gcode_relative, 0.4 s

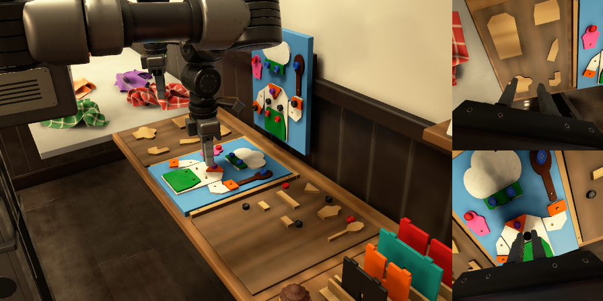R 405 -41 67, 0 -1 -100, -4 -100 1, 16. L 365 262 149, 0 0 -100, -28 -96 0, 41. Base. Camera 153 -964 607, 27 83 -48, 94 -34 -6

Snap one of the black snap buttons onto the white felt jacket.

T1 G91 G1 X-18.2 Y28.2 Z-17.6 A0.0 B0.0 C0.0 S0.4
